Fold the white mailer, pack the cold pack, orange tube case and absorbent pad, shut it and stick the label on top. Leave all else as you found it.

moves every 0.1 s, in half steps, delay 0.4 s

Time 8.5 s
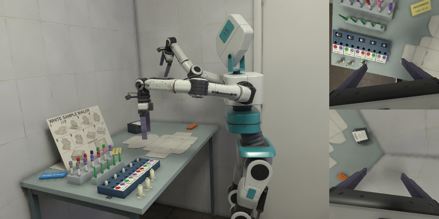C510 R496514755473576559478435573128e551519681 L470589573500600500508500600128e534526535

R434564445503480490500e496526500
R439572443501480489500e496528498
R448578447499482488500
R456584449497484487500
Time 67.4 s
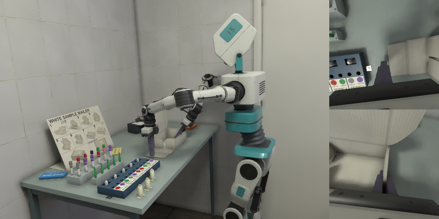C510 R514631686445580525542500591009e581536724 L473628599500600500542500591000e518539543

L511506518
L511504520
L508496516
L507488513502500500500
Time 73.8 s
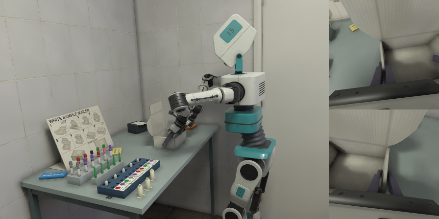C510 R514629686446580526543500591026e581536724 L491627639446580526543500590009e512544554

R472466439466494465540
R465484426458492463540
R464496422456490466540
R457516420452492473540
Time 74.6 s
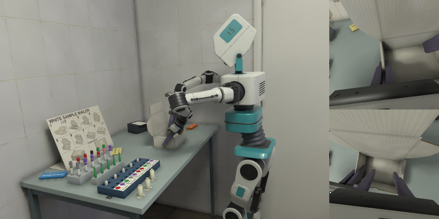C510 R505607667475596490539520590076e581530722 L491627639446580525543500590009e512544554

R489534488e498522484 L500502500
R499528502e502516500 L500510500
R501524506e506512507 L500520500
R502532508e505510503 L502530500
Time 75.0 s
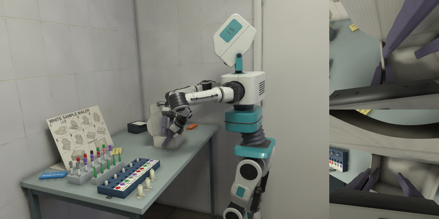C510 R496615653483591464539540583101e575547711 L491627639446580525543500590009e512544554

R504538509 L502538500
R504542509 L502544500
R502542508 L502544500
L502542500
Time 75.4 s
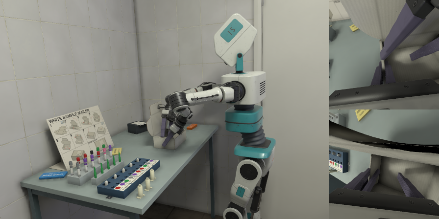C510 R495620651481590460538544581102e575551710 L491627639445580526543500590009e512544555

L502542500
hold
hold
L500536500
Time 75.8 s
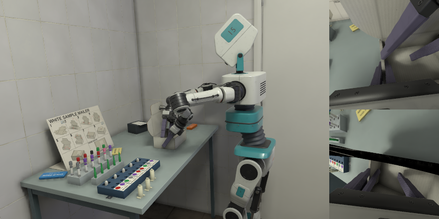C510 R495621651479588457538548580103e575552711 L491629639444579526543500590010e512545555

hold
R504530507 L500534500
R504514507 L500520500
R504494507 L500508500
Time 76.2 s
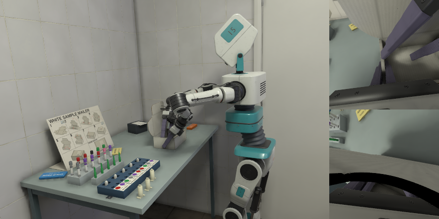C510 R495622652479588457537548579102e576553711 L491630639445579526543500590010e512546555

R504470509511500495500 L500506500
R506446515
R515430535
R526430555
R536446576e537462571 L502504500
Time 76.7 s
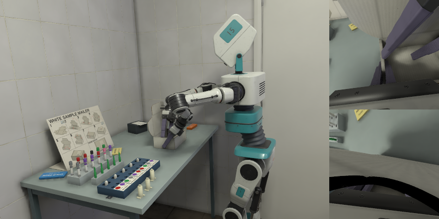C510 R495620652481590460538544581101e575552711 L491630639445579526543500590009e512546555

R543468588e547474579
R546482594e553492578
R544490586500500498471e550500566 L500506502
R527498551e530498536 L489504513500506498500
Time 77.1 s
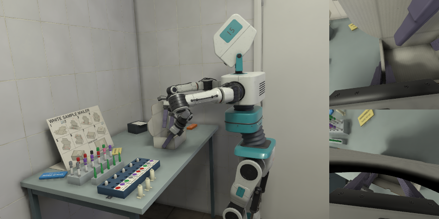C510 R499605661481591462539542582101e578543719 L491630639445579526543500590009e512546555

R508502516 L474504529500512498500
L460506545500516498500
L449506560498520499500
L445504569498522499500e485484545
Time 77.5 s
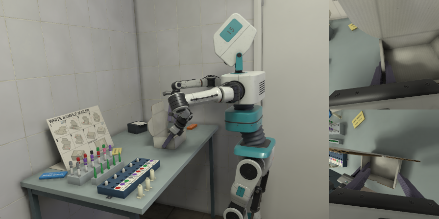C510 R509601680481591462539542582101e589540736 L491630640445579526543500590009e512545555

L445506569500522500500e486486549
L445506569500524500500
L449504568500522500500
L458504556500518500500
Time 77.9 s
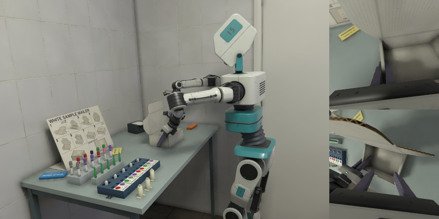C510 R509601681482591462539542582072e590540737 L481630651450580533555500584009e510544559

L469504541500512500517
L483504521500506500500
hold
hold
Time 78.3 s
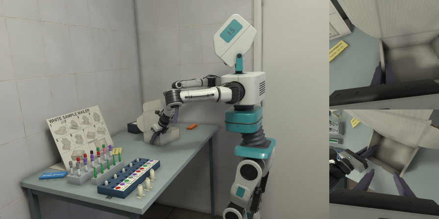C510 R509601681482591462539542582072e590540737 L470630666456580541568500573009e508542570

hold
L500496500
L500494500
L500492500
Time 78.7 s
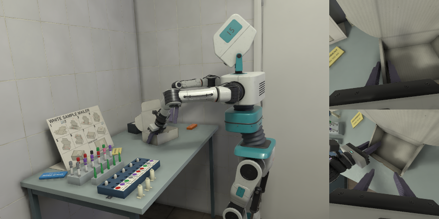C510 R509601681482591462539542582072e590540737 L467630669458580543571500570026e507542575

L501484498
L510456489e504468483
L520426481
L523412478
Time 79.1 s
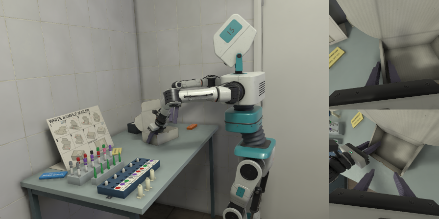C510 R509601681482591462539542582072e590540737 L467629669458580543571500570026e507542574

L520414474498502499540
L510422456485504489540
L500434434473508482540
L495454415470510479540
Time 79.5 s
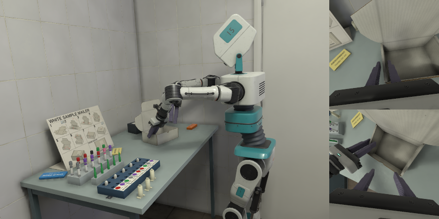C510 R509601681482591462539542582072e590540737 L469617666457580543571500570026e508536570

L493476399472510478540e515484463
L492492393477510481524e516492459
L491500391479508483500
L489504391479508483500
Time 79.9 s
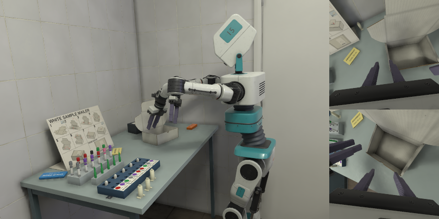C510 R509601681482591462539542582072e590540737 L471601655466588534574503567049e511526562

L489504391480508485500
L489506391480506485500
L489508391480506485500e513504476
L489508391480508485500e512500481
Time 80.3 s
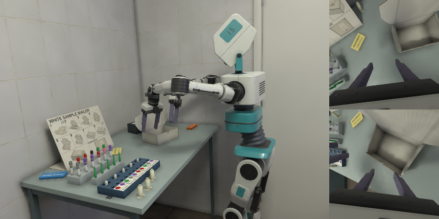C510 R509601681482591462539542582072e590540737 L470599631482596520579503561084e515525552

L491506399482506486500
L495504439489504490500
hold
L500500500
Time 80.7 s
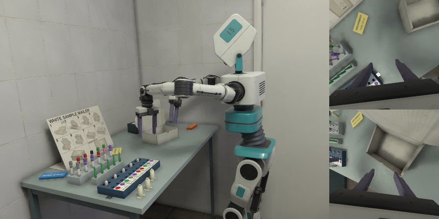C510 R509601681482591462539542582072e590540737 L468600607494600506583501556084e519527545

hold
hold
B500500504
B500500511
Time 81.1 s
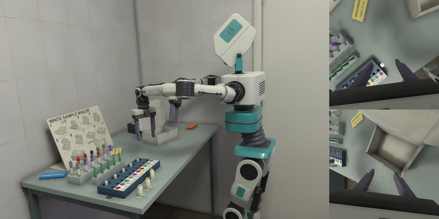C510 R509601681482591462539542582072e590540737 L467601596501600501584499554084e520528543

B500500519
B500500527
R500500498 L500500498 B500500534
B500500541
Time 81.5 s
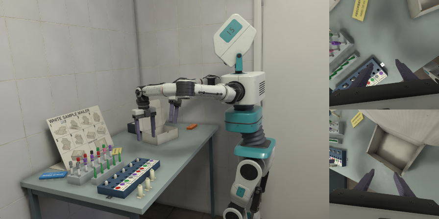C510 R508601680482591462538542582072e589540737 L467601595500600500584500554084e520528542

R500500498 L500500498 B500500547
B500500553
R500500498 B500500559
L500500498 B500500564
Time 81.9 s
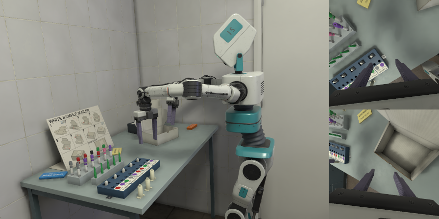C510 R504601669486591460531542585072e581540734 L471601580500600500579500562084e527528534

L502500498500498500500 B500500568
B500500572
L500500500 B500500576
B500500579
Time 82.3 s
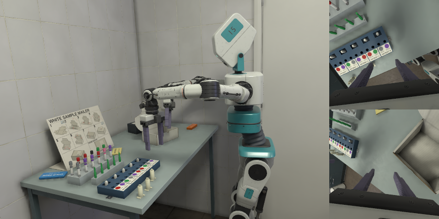C510 R500601650492591459518542589072e564540724 L480601558500600500569500573084e544528519

B500500580
B500500581
B500500581
B500500580
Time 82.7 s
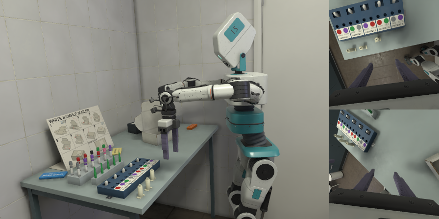C510 R498601617503591458495542591072e544540708 L502601523500600500547500588084e571528503

B500500579
B500500578
B500500575
B500500571
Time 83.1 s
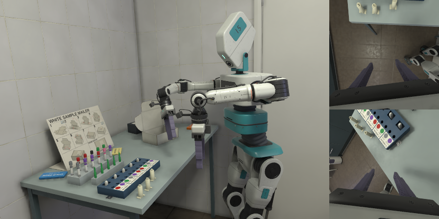C510 R505601586513591460472542586072e527540685 L533601495500600500524500597084e604528493

B500500567
B500500563
B500500558
B500500552
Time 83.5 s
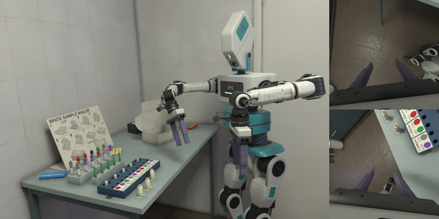C510 R519601558522591464453542578072e516540659 L567601476500600500500500600084e637528492

L498500501 B500500545
B500500538
R498500501 B500500532
B500500525
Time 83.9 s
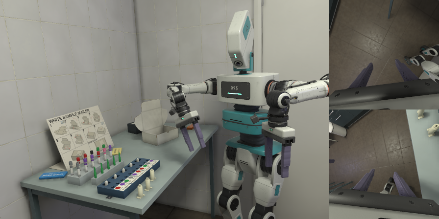C510 R532601541528591469440542568072e512540637 L594601469500600500483500599084e664528496

L498500501 B500500517
R498500501 L496500500 B500500509
L497500499500502500500 B502500503
B510500503
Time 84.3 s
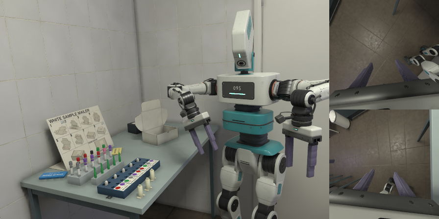C510 R545601529532591473432542560072e512540623 L615601466500600500470500595084e680528502

B522500507
B535500511
B545501514
B553501517
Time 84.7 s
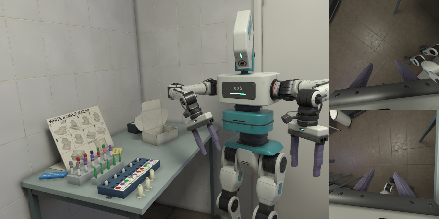C510 R546601527532591473430542558072e512540619 L619601465499600500468500595084e683528504

B559501519
B562501519
B562501519
B560501519
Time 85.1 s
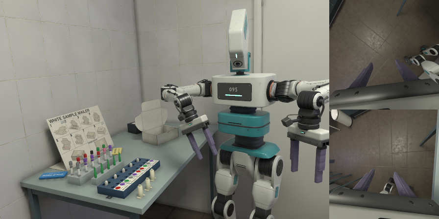C510 R538601512533591474428542555072e502540606 L613601453500600500465500594084e677528496

B556501519
B549501516
B540501513
B530500509
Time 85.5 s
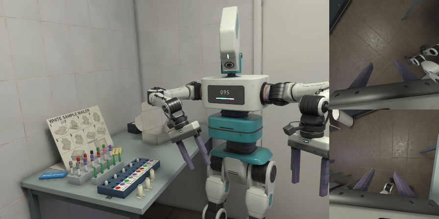C510 R526601487535591477425542551072e485540579 L604601433500600500459500591084e666528479

B518500506
hold
B500500497
B499500491
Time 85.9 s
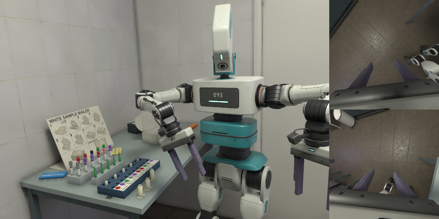C510 R518602468536591478423542547072e472540556 L598601417500600500455499589084e657528466

B500500485
B501500480
R498500501 L498500501 B502500474
B502500469
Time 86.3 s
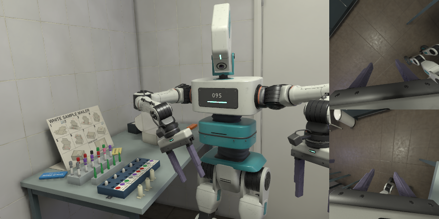C510 R517601466536591478422542547072e469540552 L597601415500600500455499589084e655528463

B502500464
L498500501 B502500459
B501500453
R498500501 B501500449
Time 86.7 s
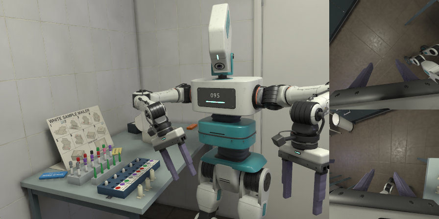C510 R510601470535591476425542552072e467540558 L587601414500600500460500592084e648528458

B502500445
L499500498 B502500440
B502500436
L498498501 B502500433
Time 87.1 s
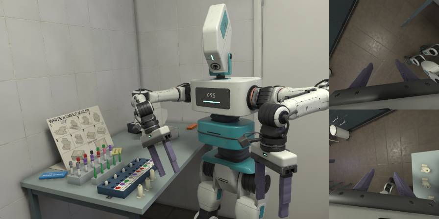C510 R494601481531591471434542562072e465540572 L562601415500600500474499597084e632528450

B502499430
B502499427
B503500424
B503500422
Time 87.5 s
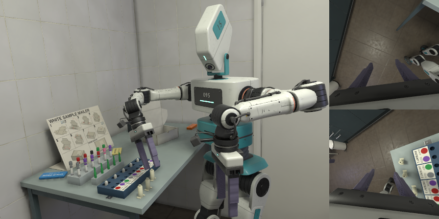C510 R477601498525591466447542573072e466540593 L531601421500600501493499600084e607528442

R500500500 B502500420
B502500418
B503500417
B503500417
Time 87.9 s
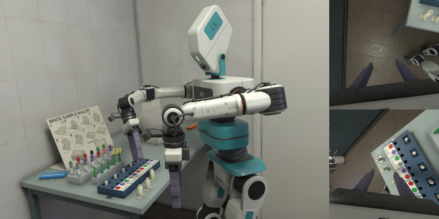C510 R460601524516591461465542584072e472540618 L495601436500600500516500599084e575528439

B502500417
R502500501 L499500502 B502500417
B503499417
L500500500 B503499418
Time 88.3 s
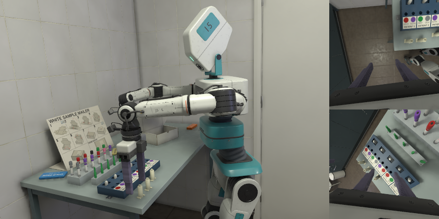C510 R450601555506591458488542590072e484540644 L461601461500600500541499591084e539528444

B503500420
B502500421
B502500423
B502500426
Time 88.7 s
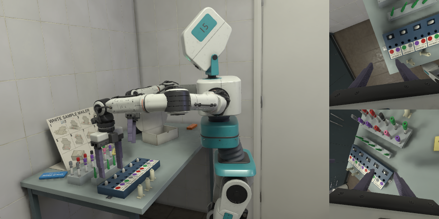C510 R448601589495591458511542590072e504540665 L435601495500600500563499578084e505528459

B502500429
B502500431
B502500435
B502500439
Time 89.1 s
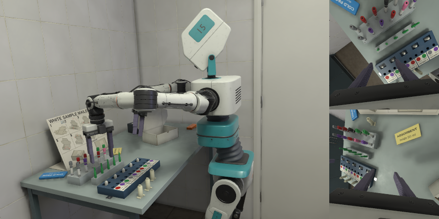C510 R454601620485591461532542585072e527540681 L418601532500600500580500560084e478528480

L499500498 B502500443
B502500447
R499500498 B502500451
B501500456
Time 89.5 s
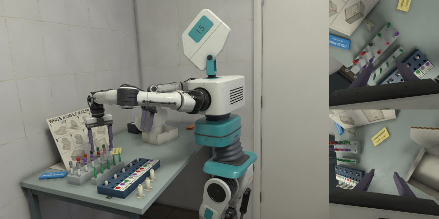C510 R465601645477591465549542576072e550540689 L412601566500600500591500542084e459528504

B501500462
L501500497 B501500467
B501500472
B501500477
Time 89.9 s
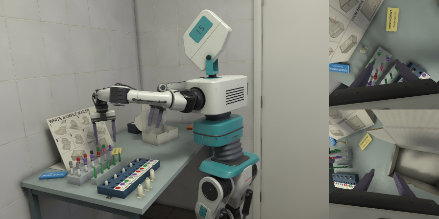C510 R476601662472591469561542567072e568540692 L411601593500600500596500527084e447528525

B501500483
R499500498 L499500498 B500500489
B500500495
hold
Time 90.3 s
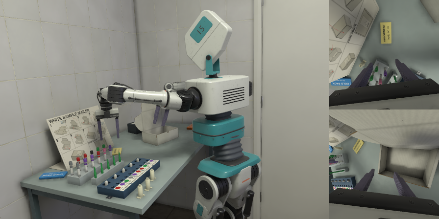C510 R485601671469591472567542561072e580540692 L413601609500600500598500518084e442528538

hold
L500500500
hold
hold
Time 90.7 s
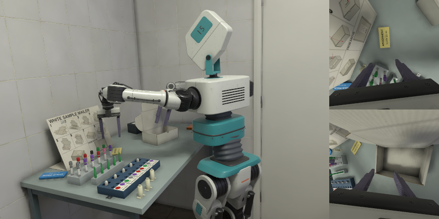C510 R487601674468591473569542559072e584540692 L414601613500600500599500515084e441528543

R528500536510482500500 L468498469501484504500
R560500573521464501500 L435494437502470509500
R569498585524456501500 L425494424502464509500
R569500585523456500500e538490513 L426494426502464509500
R569502585522456498500e541488511 L425496427503464510500
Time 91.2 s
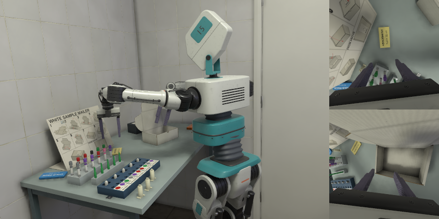C510 R488601675469591473568541561072e584540692 L413601613500600500599500516084e441528543

R569500585522454498500e533492510 L423496428504464512500
R570500585520454497500e533494507 L423496428504462512500
R570502585520454497500 L423498431506462511500
R568502584519452495500 L420500433509462511500
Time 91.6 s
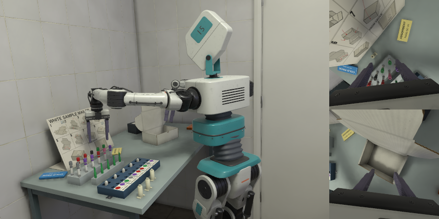C510 R503601694475595480543529585072e593539696 L397600596493600501590506543084e443532533

R568504584519450492500 L418502435509458511500
R568506584519448492500 L415506437510456513500
R568508584518446491500e516492500 L413510444514454514500
R567510585518444491500 L413520451517450515500
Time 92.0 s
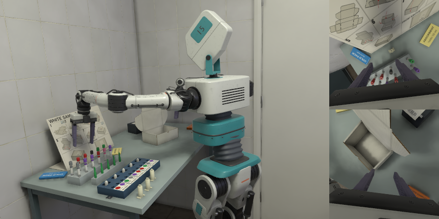C510 R518601713482598487510514598072e601538698 L380599580484599503573510567084e444535526

R564512582517442489500 L418528460520446515500
R561520574517442486500 L432536475521448514500
R555524566516442485500 L447540488520454512500
R543528555513444485500 L466536499517466509500
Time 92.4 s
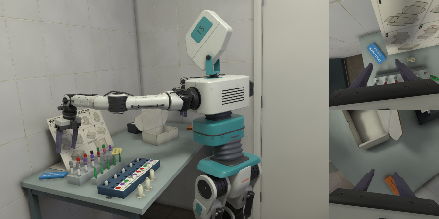C510 R532603730490599495476503597072e605537698 L363600567476597505549508587084e444537526

R532530541509450485500 L482528504513476507500
R520528525509460488500 L491518505509486505500
R510522513507472492500e498502501 L497510502505494503500
R505514506503484495500
